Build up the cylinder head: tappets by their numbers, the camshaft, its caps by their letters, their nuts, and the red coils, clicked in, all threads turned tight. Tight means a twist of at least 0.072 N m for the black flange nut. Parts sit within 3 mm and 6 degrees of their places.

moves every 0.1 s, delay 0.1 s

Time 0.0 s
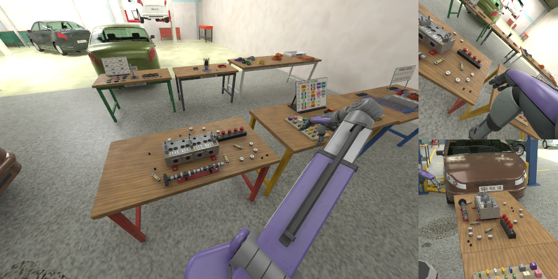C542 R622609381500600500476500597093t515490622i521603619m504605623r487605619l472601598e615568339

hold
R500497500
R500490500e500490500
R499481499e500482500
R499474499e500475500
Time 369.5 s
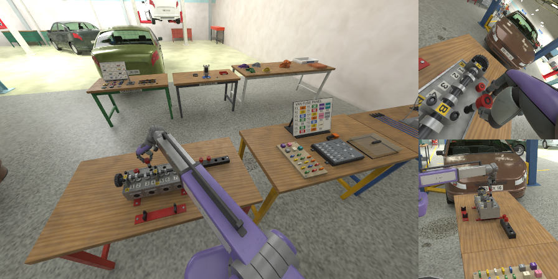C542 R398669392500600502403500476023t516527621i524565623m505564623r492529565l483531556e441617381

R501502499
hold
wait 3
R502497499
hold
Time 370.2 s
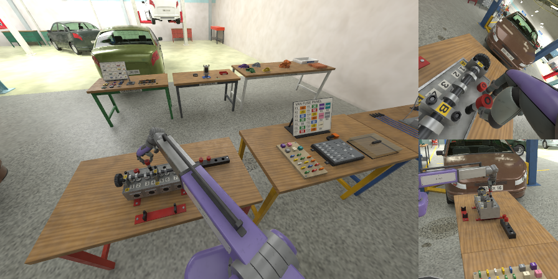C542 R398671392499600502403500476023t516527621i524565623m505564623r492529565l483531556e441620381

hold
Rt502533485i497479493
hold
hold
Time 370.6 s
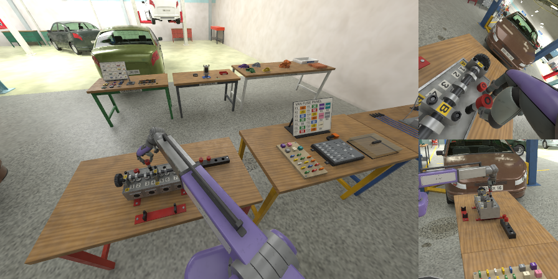C542 R398671392499600502403500476022t515527621i524565623m505564623r492529565l483531556e441620381

R502503500499500499500
R502508501498501498500
R501514501
R501519500
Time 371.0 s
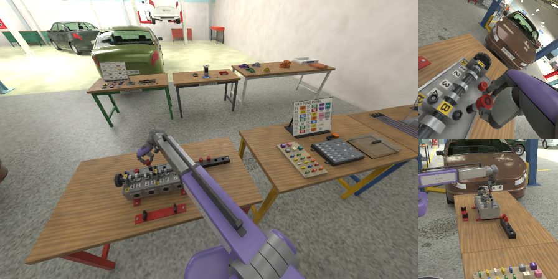C542 R399672392501600501403501476022t514526621i524564623m505564623r492529565l483531556e440621382

R501525499
R502528499
R502525499
R501521499
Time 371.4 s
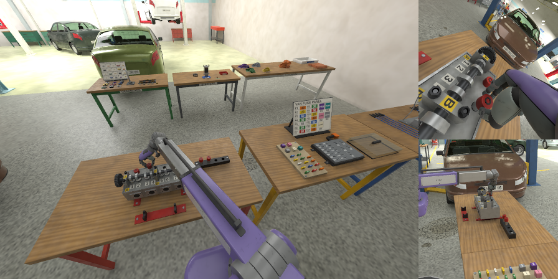C542 R399684392501600500403501477022t514527621i524564623m504564623r492529565l483531556e440632382

R501516500
R502513499
R502510500
R502513500
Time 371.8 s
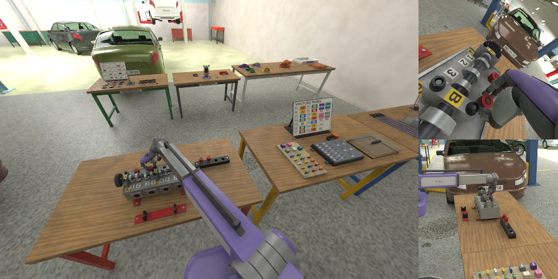C542 R398689392501600500403501477022t513527621i524564623m504564622r492529565l483531556e440636382

R501515500t506533485i497482494
R502516500
R502516500
hold
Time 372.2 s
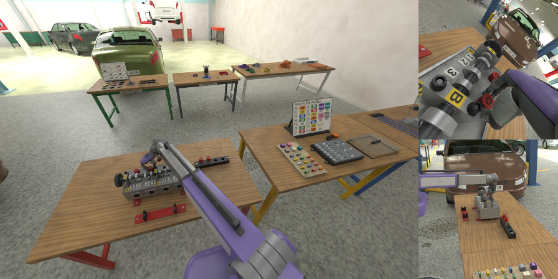C542 R398690393500600501403500477022t513527620i523564623m504564622r492529565l483531556e439637383

hold
R502508501
R502501501
R502498500
R502496500
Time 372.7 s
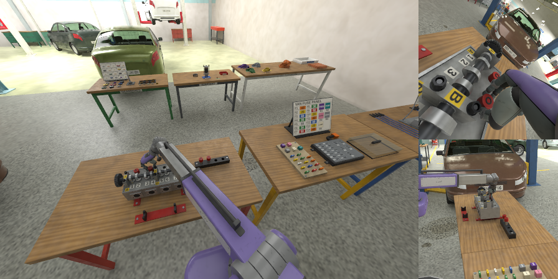C542 R398689392501600501403501477023t514527620i523565623m504564622r492529565l483531556e440636382

R502496500
hold
hold
R502497500500501500500t502518495i499490498m501490497r500500499
R502497500500502500500t500499500i500499500m500499500r500499500l499500500
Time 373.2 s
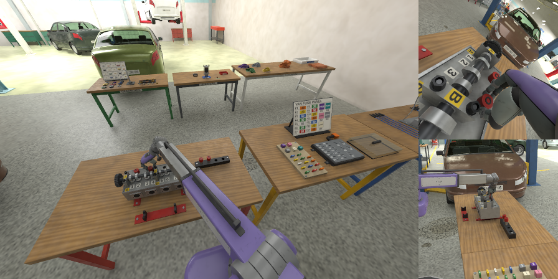C542 R399689392501600500403501477023t514527621i524565623m504565622r492529565l483531556e440635382

Ri499500500m500500499r499500500l500500499
R501495499501499500500i499500499m499500499r500500499l501500500
R503483500t500499499i499500499m500500499r500501500l501500500
R506471501500501500500t500499500
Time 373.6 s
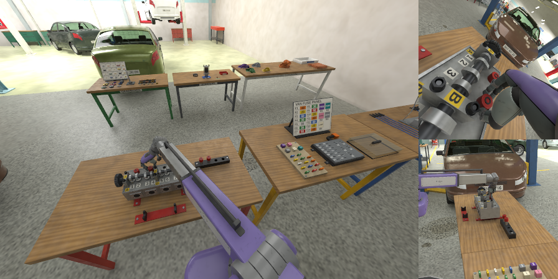C542 R399686392501600501403501477027t514525621i523568623m504567622r492528565l483531556e440633382

R519467506500506500500t500495500i500504500m500504500l500500501
R531470510500511500500t501493501i500509501m501509501r500501504l500499505
R544479515500515500500t501491501i501512501m501512501r500501506l500500507
R551487517500518500500t501491501i500511500m501511500l499501511
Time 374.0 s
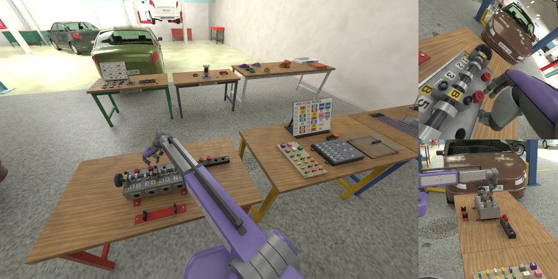C542 R409675396501600501401501490041t514519621i523575623m505575623r492529569l483530559e451623381

R554496518500519500500m501507500
R555500518500519500500r500501503
R554503518500519500500i500501500r500501503l500502504
R555505519500519500500r500501503l501501502
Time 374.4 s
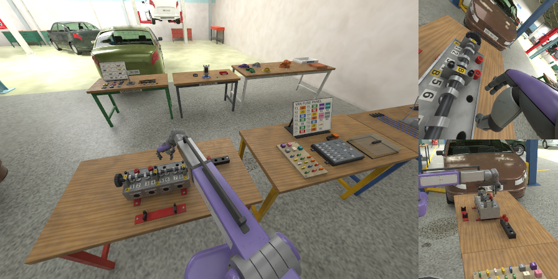C542 R431675403501600500401501517054t515513622i523582623m506582623r492531574l482532567e471623380

R554507519500519500500r499501503l501501502
R555507519500519500500
R554508518500519499500r500500502l500500502
R553509518500518499500r500500501
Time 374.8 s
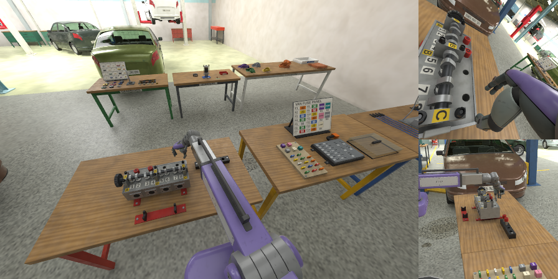C542 R452678411500600499409500542054t515513622i523582623m506582623r491532577l482532569e488626379

R553512518501518499500
R552514518501518500500
R551519517501518500500
R547522516500517500500
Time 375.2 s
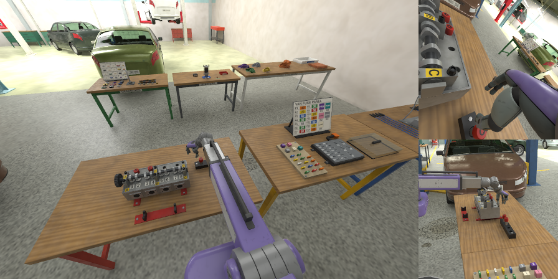C542 R470683417500600500421500561054t515513622i523582623m506582623r491532578l481532570e500629379

R535525511500512499500
R522524507500508499500
R509516502
hold
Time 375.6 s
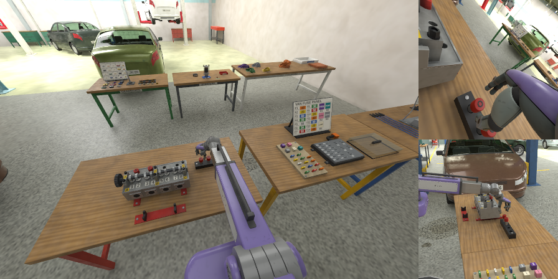C542 R483692422500600499431501572054t515513622i523582623m506582623r491532578l481532570e509637380

R501500499
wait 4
R500500500
hold
hold
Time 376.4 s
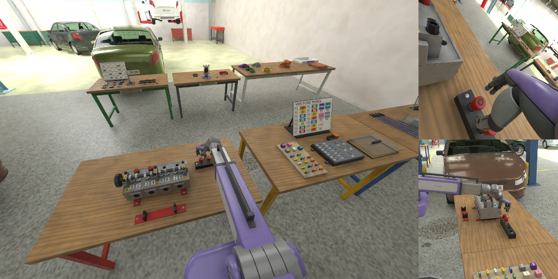C542 R483693422500600499431501572054t515513622i523582623m506582623r491532578l481532570e509639380

R500499499
hold
hold
R500508500501500500500t500503500i500497500m500496500
R499517501t500507500i500493500m500493500
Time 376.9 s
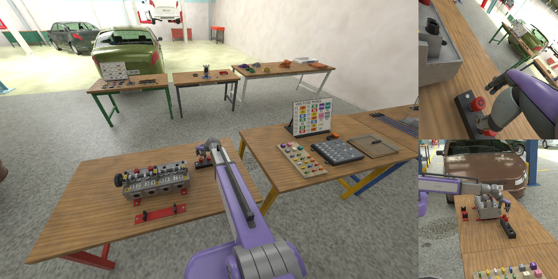C542 R482693422500600499431501572054t515513622i523582623m506582623r491532578l481532570e509639380

R499520501t500510500i500490500m500490500
R500516500t500510500i500489500m500489500
R500509499i500489500m500489500
Rt500504500i500489500m500489500
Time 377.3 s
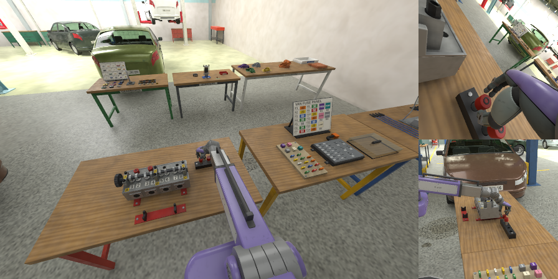C542 R482701422500600500431500572032t515523622i523571623m506570623r491532578l481532570e509645380

Rt500505500i500494500m500495500
Rt500500499i500498500m500499500
Rt502515495i499494498m500494496r500499498l501500499
Rt503528489i498486496m500486493r500499496l502499496
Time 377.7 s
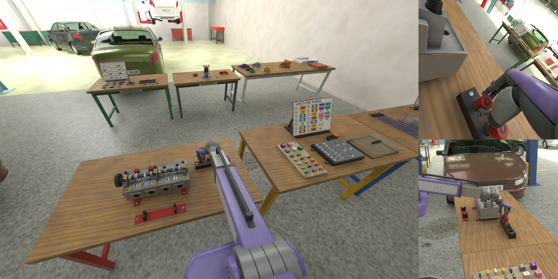C542 R482701422500600500431500572027t515524622i524565623m506565624r491532578l481532570e509645380

Rt504536484i497481494m499482491
R501499500t504534485r500499496l502500496
Rt504535485i497480494m499481492r500499496l502500496
Rt504534485r500499496l501500496
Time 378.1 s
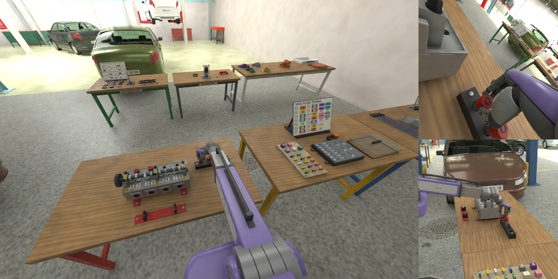C542 R482701422500600500431500572023t515527621i523565623m505564622r492530574l483531565e509645380

R501499499r500499496l501499496
R501491499r500499496l500499496
R501476499r500499496
R499460499t504535484r500499496l500500497
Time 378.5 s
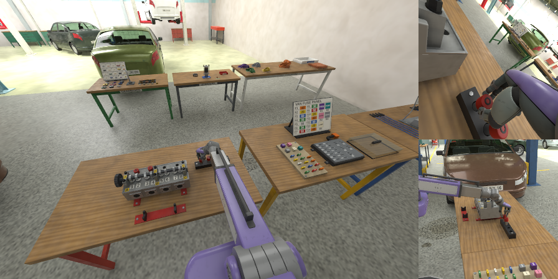C542 R482700422500600500431500572023t515526622i523564623m505564623r492529570l483530560e509642380

R497448497500498501500r500500496
R489445494500495500500r500500496
R478449490500490500500
R465459485500486500500
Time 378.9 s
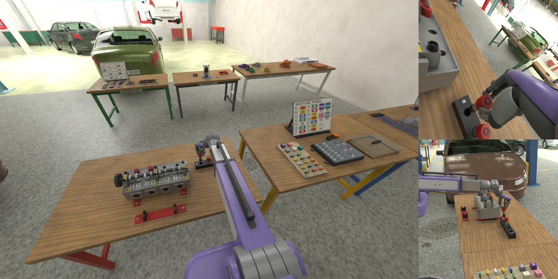C542 R479680421501600500428500569023t515526621i523564623m505564623r492529566l483530557e506626379

R457469482500483501500t503535484r500500497l501501500
R453479480500481501500
R452486480500480501500
R451492479500480500500
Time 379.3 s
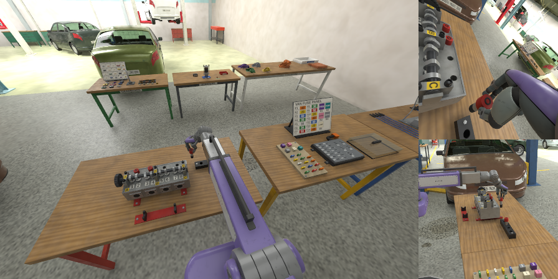C542 R462669414500600501413500550023t515526621i523564623m505564623r492528565l483531556e493618379

R451496479500480500500
R452498480500480501500
R451500480499480501500
R451501480499480501500
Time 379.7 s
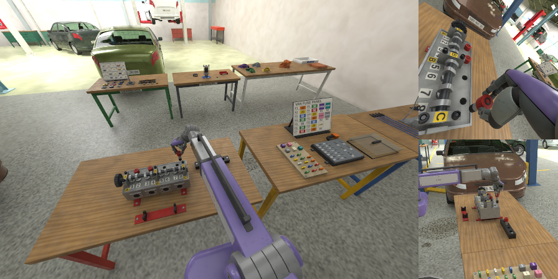C542 R442667406500600501403500524023t515526621i523564623m505564623r492529564l483531556e478617379

R452501480500480501500
R458502482500483501500
R467506485500487501500
R480506491500492500500
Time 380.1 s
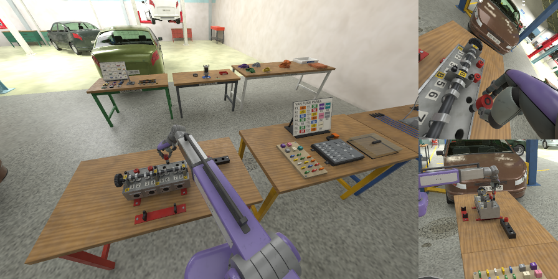C542 R425668399500600501400500501023t515526621i523564623m505564623r492529564l483531556e465618380

R492504495500495500500
hold
hold
hold
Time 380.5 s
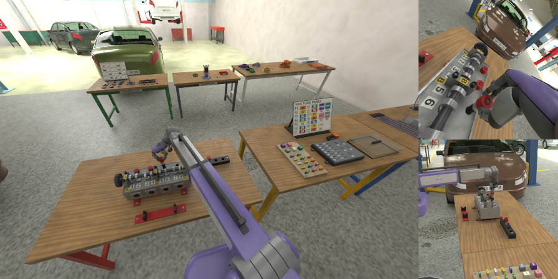C542 R419670397500600501400500493023t515526621i523564623m505564623r492529564l483531556e460620380

hold
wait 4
R501502500499501499500t502534485l500500501
R501507500498501498500
R501514500
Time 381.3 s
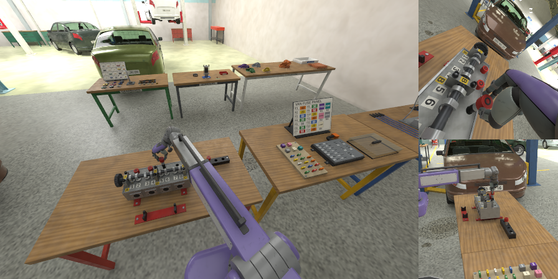C542 R420671397501600500400501494023t514526621i523564623m505564623r492528564l483531556e460620381

R501519500
R501525499
R501528499
R501526499
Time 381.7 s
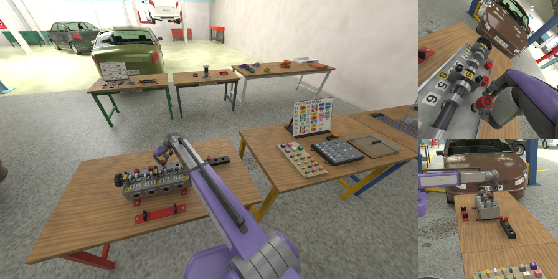C542 R419680397502600499400502494023t513526621i523564623m505564623r492528564l483531556e460626381

R501522499
R501516500
R501512499
R501509499
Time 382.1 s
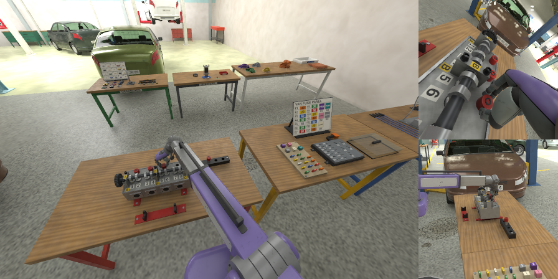C542 R419689397502600499400502494023t513526621i523564623m505564623r492528564l483531556e459635382

R501513500t505534485m501481491
R501515500t506535484
R502516500
R502515499
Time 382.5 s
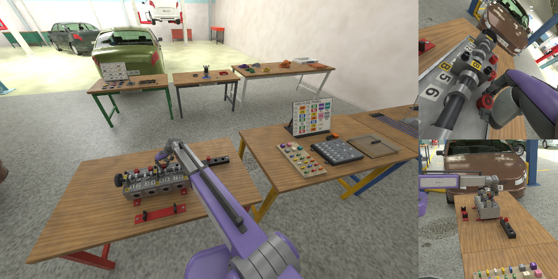C542 R419689398501600499400501494023t514526621i524563623m508564623r492528564l483531556e459636382

hold
hold
R502508499
R502501499
R502498499
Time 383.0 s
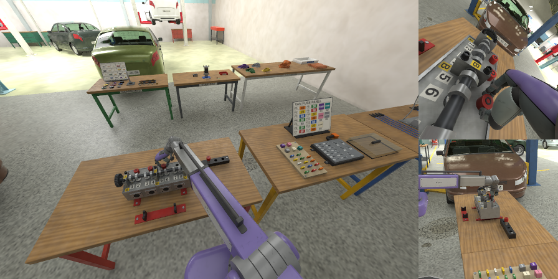C542 R419689398502600499400502494023t514526621i524563623m508564623r492528564l483531556e459635382

R502496499
R502495498
hold
hold
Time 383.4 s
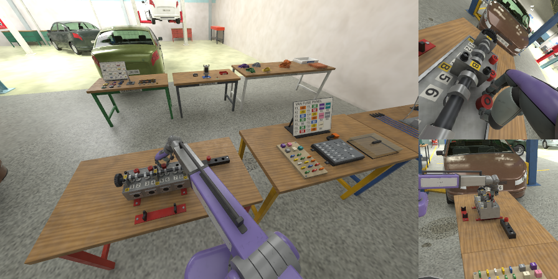C542 R420688397502600499400502494023t514526621i524564623m509565623r492528564l483531556e460634381

R502498499
hold
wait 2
R502497499500501500500t503522493i498488497m498488495r500500499
R502496498500502500500t500504499i500498499m499498499r500500499l500500501
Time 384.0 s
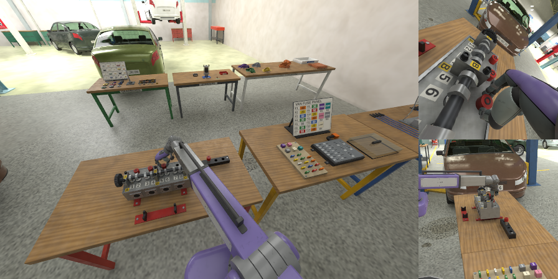C542 R420689397502600499400502495023t514526621i524564623m509565623r492528564l483531556e460635381

R502496498500501500500t500499500i500501500m500501500r500500499l500500499
R502494499500498500500r499500500l501500500
R503485500t501499500i499500500m501500500r499500500l501500500
R508476502i499500500r500500501
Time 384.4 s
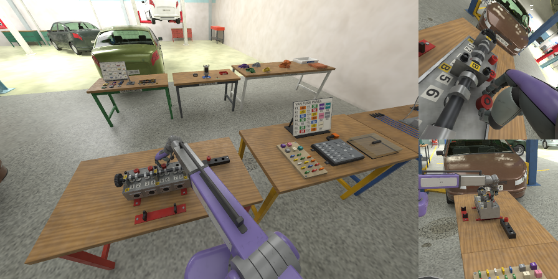C542 R420687397502600499400502494028t514524621i524567623m509568624r492528564l483531556e460633381

R523476507500499500500t500496500i500503500m500503499r501500500
R537483512500497501500t500494500i500508500m499508499r500501504l500500506
R547491516500497501500t501492501i500511500m498511500r499501506l500500505
R553497518500497500500t501491501i500512500m498511500l499501509
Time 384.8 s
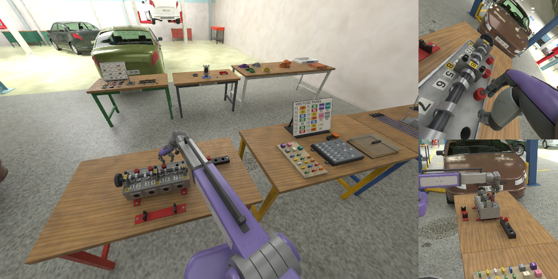C542 R432679401501600499400501491039t514519621i524573623m508574623r492529568l483531560e470627386

R555502519500497500500i500509500m499508500r499502508l500500505
R554505519500496500500m499504500l500500506
R554507519500496500500r500501503l500500505
R554507519500496500500r500501503l500501505
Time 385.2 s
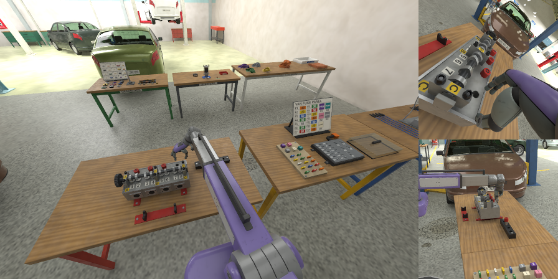C542 R451681408500600499401500487054t515513622i524582623m507582623r491531576l482531566e484628391

R554507519500497500500l500501502
R554507519501497500500l500501502
R554508519501497500500l500501502
R553509519500496499500
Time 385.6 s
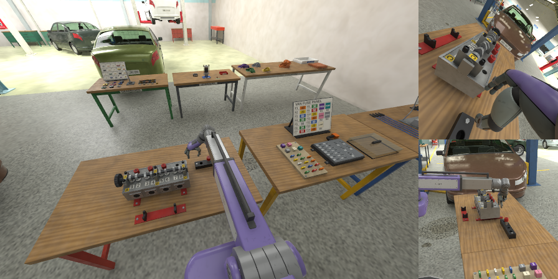C542 R472684416500600500402500482054t515512622i524582623m506582623r491532578l482532569e502631399

R552512519500496499500
R549514518500497500500
R540516513500498500500
R528517509
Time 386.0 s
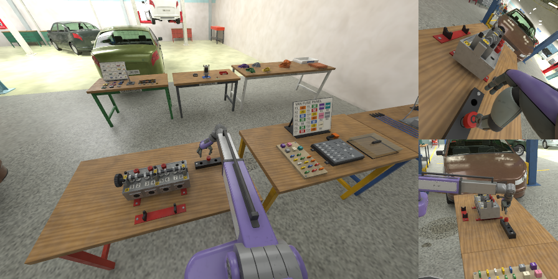C542 R494690424499600500403499478054t515512622i524582623m506582623r491532579l482532570e522637409

R513511504500499499500
R505504501
hold
hold
hold
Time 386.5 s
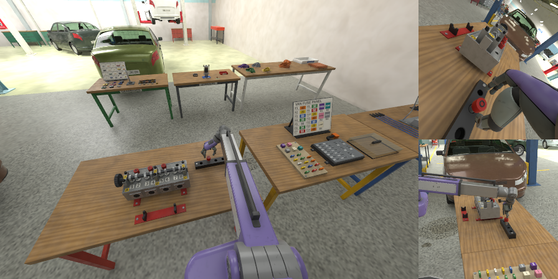C542 R497694425500600499403500477054t515512622i524582623m506582623r491532579l482532570e525640410

hold
hold
R499499499
hold
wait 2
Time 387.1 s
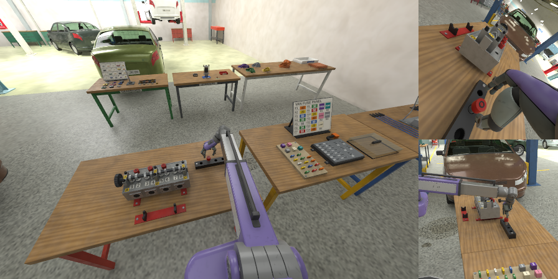C542 R497694425500600499403500477054t515512622i524582623m506582623r491532579l482532570e525640410

R500508501t500502500m500498500
R500517502501500500500t500506500i500497500m500495500
R500520502t500509500i500494500m500491500
R500516500t500511500i500491500m500489500
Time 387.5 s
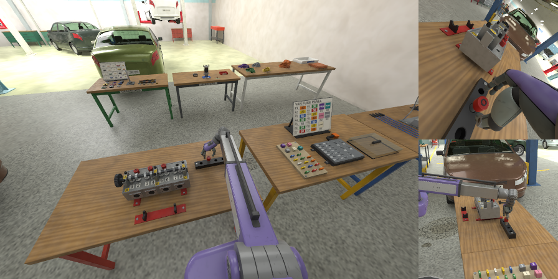C542 R497699426500600500403500477046t515517622i524580623m506577623r491532579l482532570e524644411

R500509499i500491500m500489500
Ri500491500m500489500
R501499499t500503500i500492500m500494500
Rt500499500i500492500m500499500
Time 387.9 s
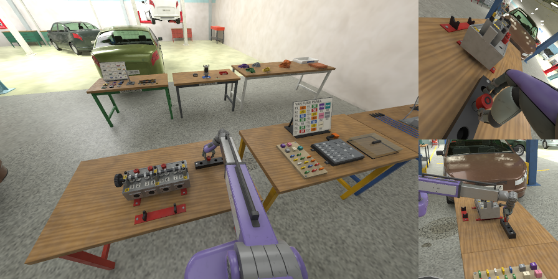C542 R497701426500600500403500477028t515524623i524569623m506566624r491532579l482532570e524646411

Ri500493499
Rt501515496i499493499m500491497r500499498l501500499
Rt503527490i498489497m499486494r500499496l501499496
Rt503526491m499487495l502499496
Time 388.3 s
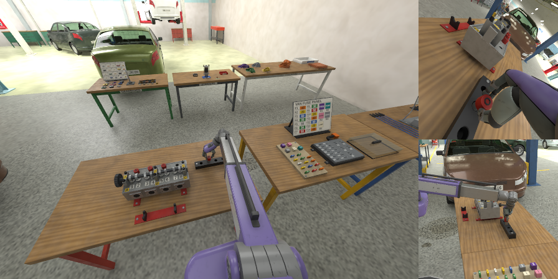C542 R497701426500600500403500477024t515525622i524565623m506565623r491531577l482532569e524646411

Rt503527490i498487496m499486494r500499496l502499496
Rt502525490r500499496l502500496
Rr500499496l501499496
R500492499r500499496l501499496
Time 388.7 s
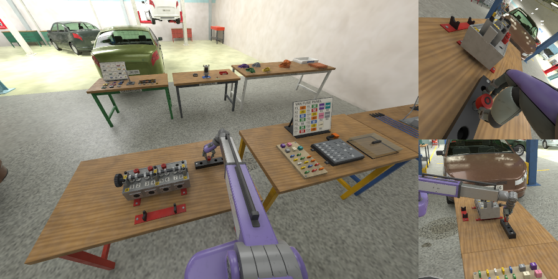C542 R497702426500600500403500477023t515526622i525565623m506564623r491530574l484531564e524646411

R501478499r500499496l500499496
R499466498
R496460497r500499496
R485461493t503528489i497485496m500484493r500499496l500501498
